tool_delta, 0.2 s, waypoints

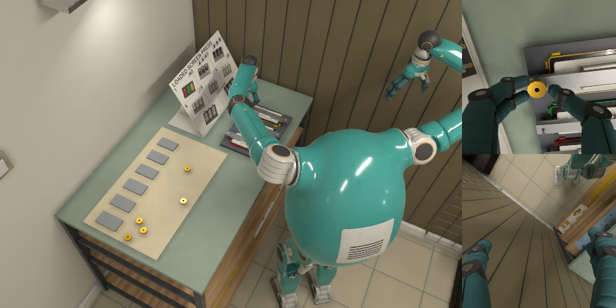R 666 1109 1167, 0 100 0, -97 0 -23, 126, tips 0 -75 146, 12 74 147, -12 74 147. L 84 1400 1402, 0 100 0, 79 0 -61, 24, tips 0 21 145, 12 -20 146, -12 -20 146. Base. Camera 2262, 0 79 62, 100 0 0

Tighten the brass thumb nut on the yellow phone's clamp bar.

R500500500 L501500500500500443502t500500500i500500500m500499500 B500500500
